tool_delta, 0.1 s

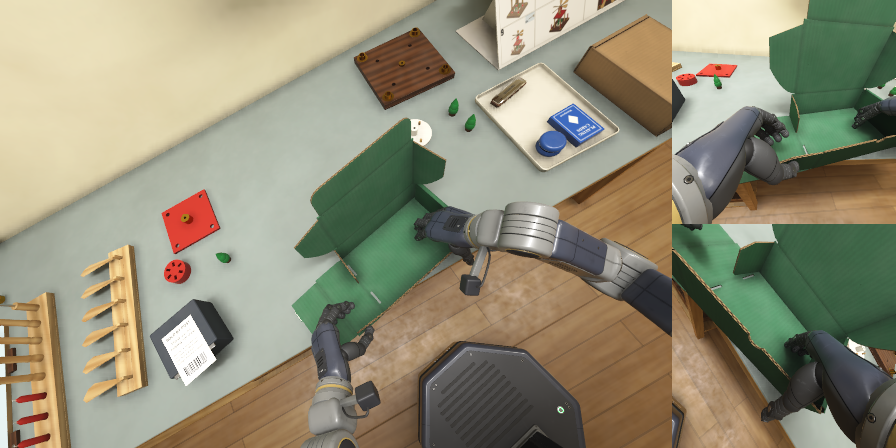R 117 660 184, 12 99 -6, -80 13 58, 96, tips 15 -12 123, 21 106 124, 3 107 124, -13 107 122, -28 104 102. L -68 620 34, 46 75 48, 67 6 -74, 42, tips 16 -18 124, 21 -75 126, 4 -75 125, -13 -76 121, -28 -78 109. Base. Camera 1484, -17 92 35, 98 18 0

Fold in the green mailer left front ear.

R501496519511501500492t500499500i500500500m500491505r500500500l500500500 L489473515494500500501t499500500i500500500m500499500r500500500l500499500 B500500500
